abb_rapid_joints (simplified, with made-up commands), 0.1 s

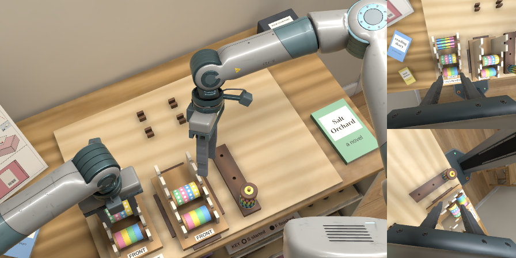R joints 103 22 -103 103 -57 72 25, 485 1 172, -34 20 -92, -67 63 39, 57. L joints 99 53 -90 132 99 -91 79, 448 237 179, 0 0 -100, 0 -100 0, 54. Torso joints 667. Base. Camera -10 209 1279, 47 -17 -87, -42 -90 -5
T_ROB_R: MoveAbsJ [103.4,22.0,-103.5,103.0,-57.0,72.4,25.1], v10, fine, tool0;
T_ROB_R: g_MoveTo 56.5;
T_ROB_L: MoveAbsJ [99.0,52.9,-90.2,132.3,98.7,-91.3,79.4], v10, fine, tool0;
T_ROB_L: g_MoveTo 53.5;
Set_torso [666.6];
Set_base [0.0,0.0,0.0];

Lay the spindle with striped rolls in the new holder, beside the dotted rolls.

T_ROB_R: MoveAbsJ [102.7,21.0,-108.0,95.6,-47.9,81.6,33.8], v300, fine, tool0;
T_ROB_R: g_MoveTo 59.5;
Set_base [0.0,-0.1,0.0];
